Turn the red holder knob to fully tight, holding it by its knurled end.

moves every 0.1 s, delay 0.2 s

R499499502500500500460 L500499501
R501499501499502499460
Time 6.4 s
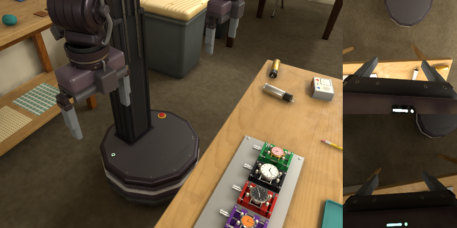C543 R465596349500600500563500578110e412486381 L533598429500600500563500578110e524576513

R504499500496505498460
R508499500495510497500
R511500500495514496500
R514500499495516495460 L500500502
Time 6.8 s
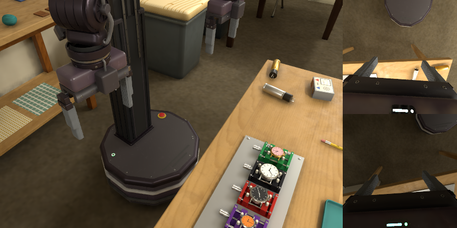C543 R467597349502600497567501574103e411486382 L533598428500600500563500578110e524576513

R514500499496517494460
R514501499497517494463
R515502499497517494500
R514502499498517493500
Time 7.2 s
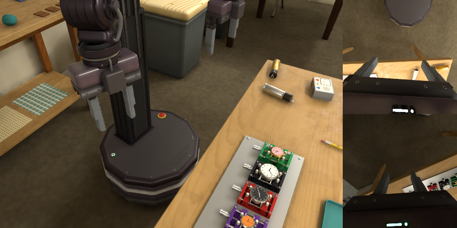C543 R473597348508599489584499555045e409490382 L534598429500600500563500578110e524576513

R514502499499517493500
R514502499499517493500
R514503500499517493500
R515502500500517493500
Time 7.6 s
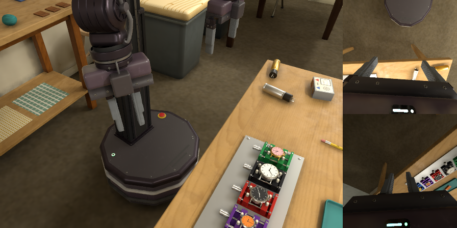C543 R480599346514598484595491531030e407498382 L534598429500600500563500578110e524576513

R514502500501517494500
R514503499500517494500
R515504500500517493500
R515503500501517493500
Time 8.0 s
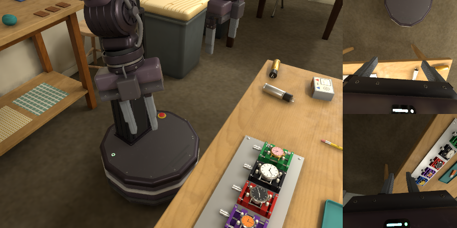C543 R487600345519596480598481505030e405514384 L533598429500600500563500578110e524576513

R514503499502517493500
R514504499502517493500
R514504500502517493500
R514504500502517493500
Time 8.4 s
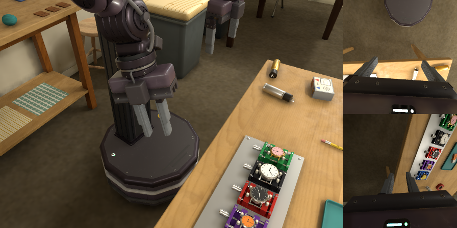C543 R493602345523594476593471478030e407525386 L534598429500600500563500578110e524576513

R515504499502517493500e513541513
R515504499502517494500e521560525
R513506500503517494500e528561530
R514505499503517494500e533553531
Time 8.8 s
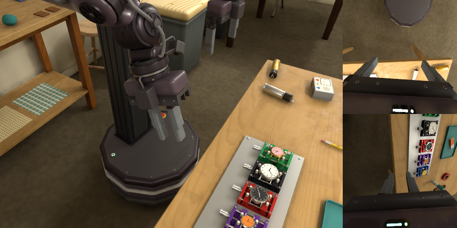C543 R500605344527593473581463454030e411537389 L534599429500600500563500578110e524576513

R514505500503517494500e536544529
R514505500503517494500e535534527
R513506500503517495500e533526524
R513505499503517495500e529519520
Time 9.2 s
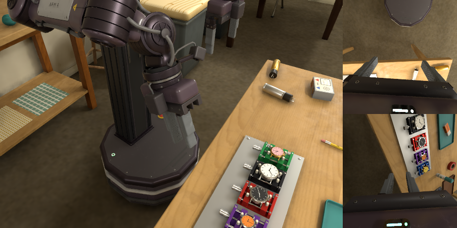C543 R506607343528591471562460432030e425561402 L534599429500600500563500578110e524576513

R514505499503517495500e525515518
R514505499503517495500e523513518
R514505499503518495500e521511519
R513506500504518495500e518508517
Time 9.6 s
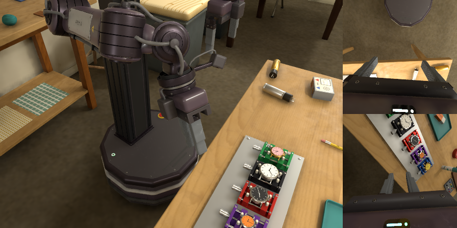C543 R513611342527591469538460417030e438571412 L534598429500600500563500578110e524576513

R513505500504517495500e514506513
R513505499503517495500e511504510
R513506499503518496500e509503508
R513506500503518496500e509502505
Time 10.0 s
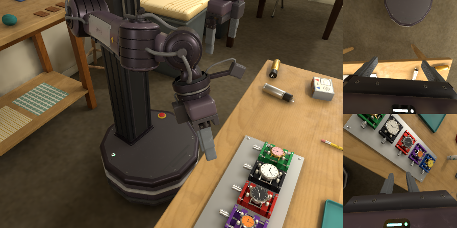C543 R519614341526591468511464407030e447575420 L534599429500600500563500578110e524576513

R514506500503517496500e509501502
R513506500503517496500e510499500
R513507500504518497500e512499499
R513507500503518497500e514499498
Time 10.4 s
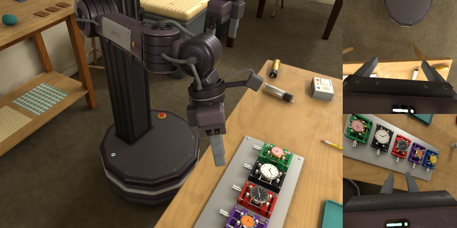C543 R525617340522592467484470406030e451576424 L534598429500600500563500578110e524576513

R513506500503517497500e515498497
R511505500503515497500e514497496
R508504500502512498500e513497497
R505502501501507499500
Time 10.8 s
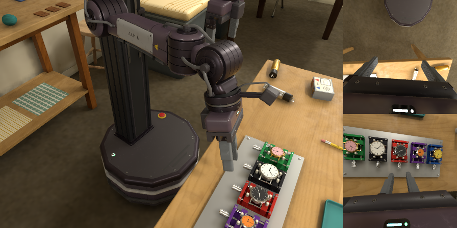C543 R530620340518593467461477411030e457576424 L534598429500600500563500578110e524576513

hold
hold
R499499501
hold
hold
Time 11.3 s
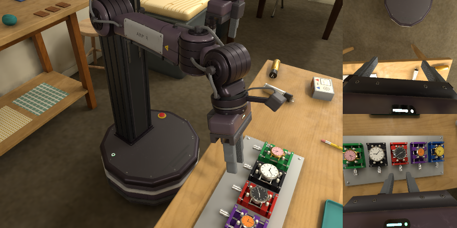C543 R532622340516593468450480416030e460575423 L533598429500600500563500578110e524576513

R500498502
hold
R499499502
hold
hold
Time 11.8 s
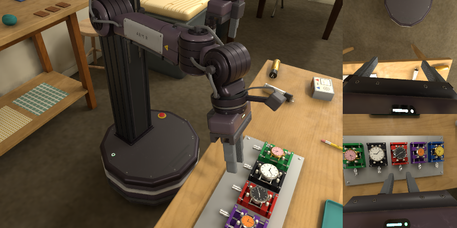C543 R532622340516593468450479416030e460575423 L534599429500600500563500578110e524576513

R501505499500501500487
R501511496e511498500
R502515495501500499500e515498502
R503515495e515497501
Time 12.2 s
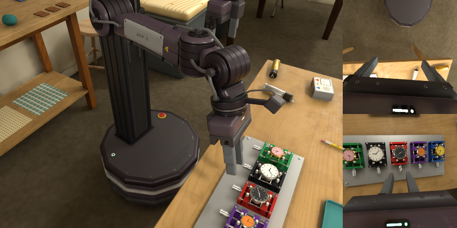C543 R532624339516593468449480416030e461575423 L533598429500600500563500578110e524576513

R502515496e514497500
R502513496500500500500e514496499
R502511497
R502507498
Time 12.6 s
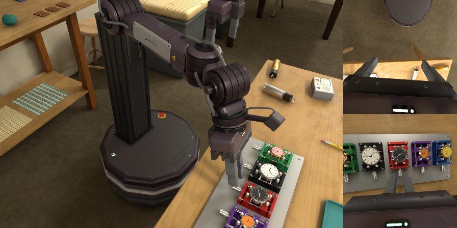C543 R534631337517594469449481416017e467574424 L534599429500600500563500578110e524576513

R500504500495500502500
R500501501490500505500
R499499501489500507500
R499499501490500507500
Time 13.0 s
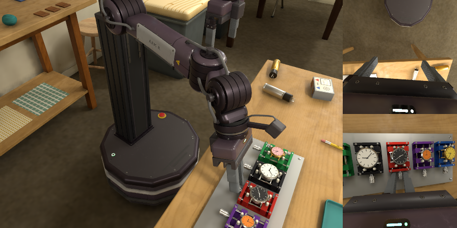C543 R534634335515592464450476417017e468573423 L534599428500600500563500578110e524576513

R500499501491500505500
R500499501493500504500
R500499502496500503500
R500498502498500501500
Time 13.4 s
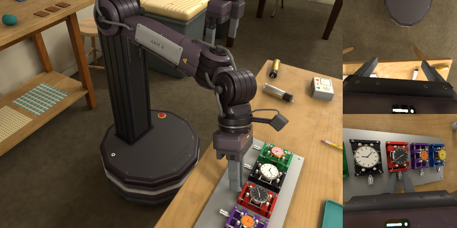C543 R534634335507587451453460422017e464573421 L534599429500600500563500578110e524576513

hold
R500499501500500500483
hold
hold
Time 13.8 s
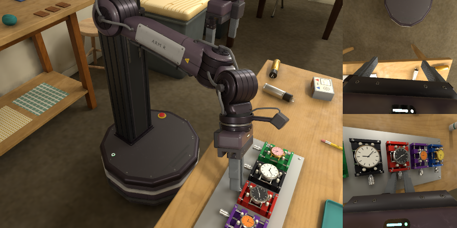C543 R534634335505586449454457423017e464573420 L534598429500600500563500578110e524576513

hold
hold
R500499502
hold
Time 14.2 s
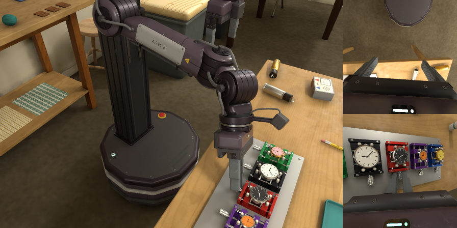C543 R534634335505586449453457423012e464573420 L533598429500600500563500578110e524576513

hold
R500499502503500498500
R500499502508500495500
R500499501512500492500
R500499501514500491500
R500499501515500491500
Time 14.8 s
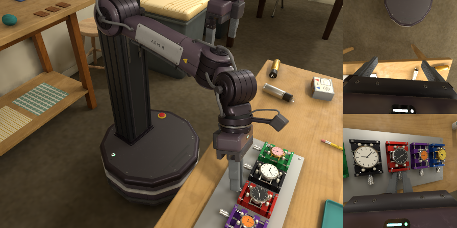C543 R534634335508589454452463420012e465573421 L533598429500600500563500578110e524576513

R500499501516500491500
R499499501516500491500
R499499501516500491500
R499499501516500491500
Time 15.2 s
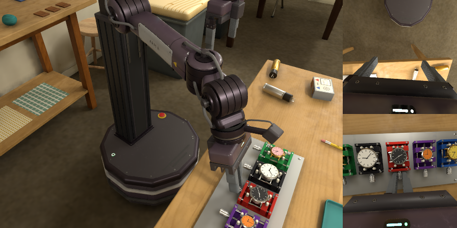C543 R534634335522595477449491415012e473572424 L533599429500600500563500578110e524576513

R499499501515500491500
R499499501515500491500
R499499501515500491510
R499499501513500493505
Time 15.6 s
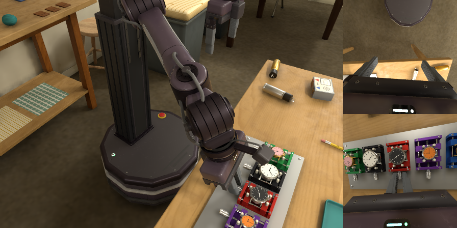C543 R534634335537593501450521416012e482566418 L534598429500600500563500578110e524576513

R500499502508500496500
R500499502500501500500
R499499501493501504500 L500499502
R498500500488500508500
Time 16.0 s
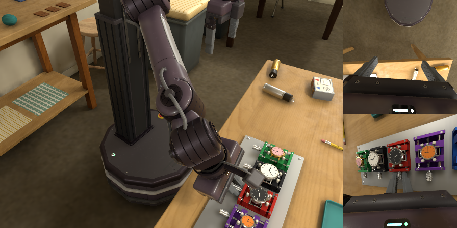C543 R534634335547586519454542422016e484560409 L533598428500600500563500578110e524576513

R499498501485500510500e490516520
R500498501483500510500
R500499501483500509500
R500499501484500509500
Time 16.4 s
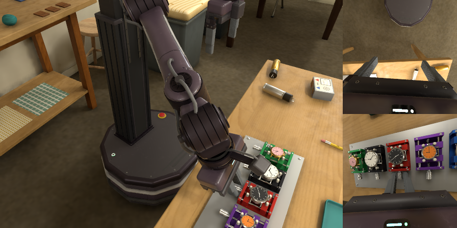C543 R534634335538592505450525417017e482565417 L534598429500600500563500578110e524576513

R500499501483500510500
R501499501483500510500
R500499501484500510500
R500499502484500510500
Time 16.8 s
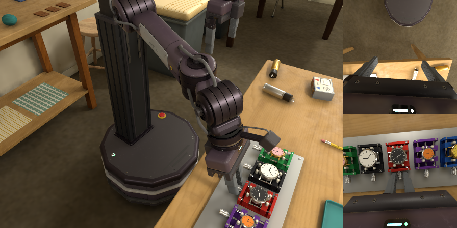C543 R534634335524595480449495414017e474572423 L533598429500600500563500578110e524576513

R500499502484500509483
R499499502487500507500
R500499501491500505500
R500499501498500501500
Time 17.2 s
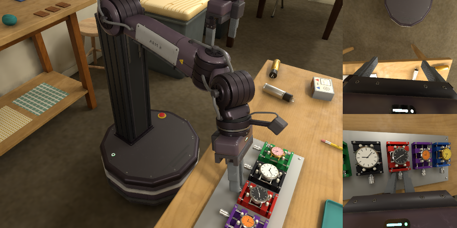C543 R534634335510590457451467419017e465574422 L533598429500600500563500578110e524576513

R500499501506500497500
R501499501512500493500
R500499501515500491500
R500499501516500490500
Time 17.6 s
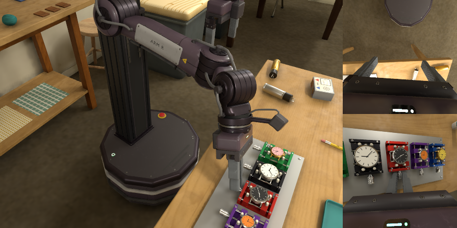C543 R534634335508588454452463420012e465573421 L533598429500600500563500578110e524576513

R500499501516500490500
R500499501515500491500
R500499501515500491500
R500499501516500491500
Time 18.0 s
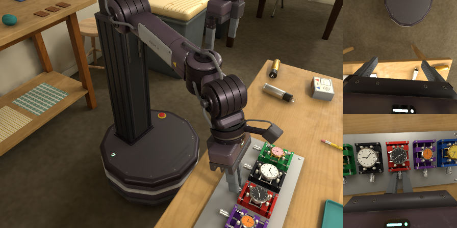C543 R534634335522595477449492414012e473572424 L533598429500600500563500578110e524576513

R500499501516501491500
R500499501516501491500
R500499501515500491510
R500499501512500493505
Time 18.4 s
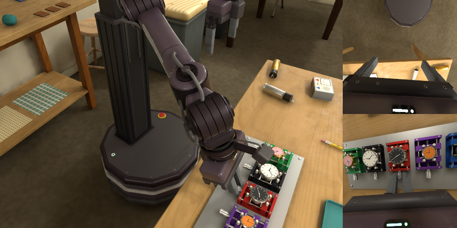C543 R534634335537593501450521416012e482566418 L533598429500600500563500578110e524576513

R500499501508500496500
R500499501501501500500
R500499501493501504500
R500499501488500508500
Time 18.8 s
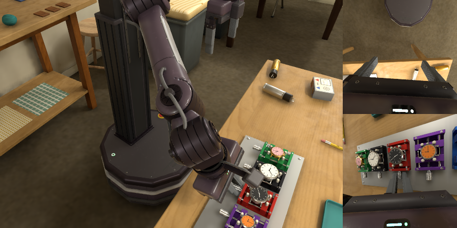C543 R534634335547586519454542422012e484560409 L533598428500600500563500578110e524576513

R500499501485500509500
R500499501483501510500
R499499501482501510500e482516518
R499499501483500510500
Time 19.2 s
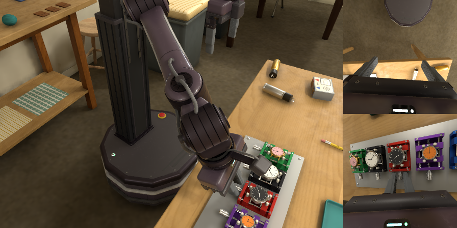C543 R534634335538592505450525417016e483565416 L534598429500600500563500578110e524576513

R500499501483500510500
R501499502483500509500
R500499502484500509500
R500499502484500510500
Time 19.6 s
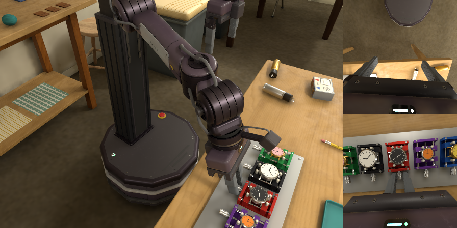C543 R534634335523595480448495415016e474571423 L533598429500600500563500578110e524576513

R500499501484500510483e483501488
R500499501487500508500
R499499501491500505500
R500499502499500500500
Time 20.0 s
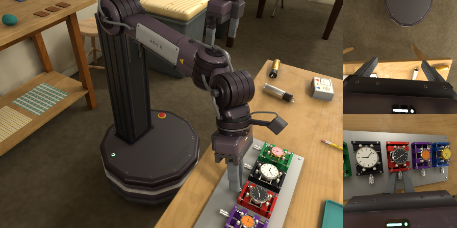C543 R534634335510590457451466419016e465573421 L533598429500600500563500578110e524576513

R500499502506500496500
R500499501511500493500
R500499501515500491500
R500499501516500491500
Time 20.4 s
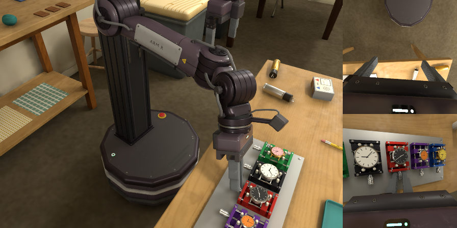C543 R534634335508589454452463420012e464574421 L533598429500600500563500578110e524576513

R500499501516500491500
R499499501516500491500
R499499501515500491500
R499499501515500491500
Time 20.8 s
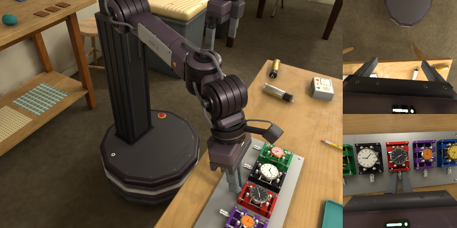C543 R534634335522595477449491415012e473572424 L533598429500600500563500578110e524576513

R499499501516500491500
R499499501516500491500
R499499501516500491510
R499499501513500493505
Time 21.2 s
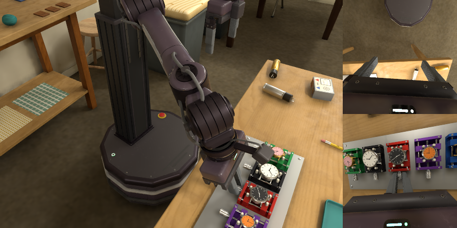C543 R534634335537593501450521416011e482566418 L533598429500600500563500578110e524576513

R500499502508500496500
R500499502504500498500
hold
hold
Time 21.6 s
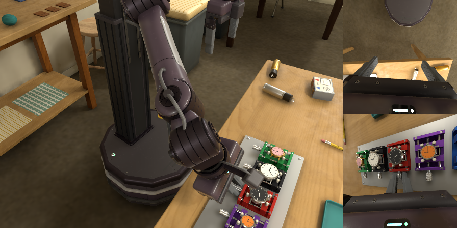C543 R534634335548586519454543422011e484560409 L533598428500600500563500578110e524576513

hold
hold
hold
hold
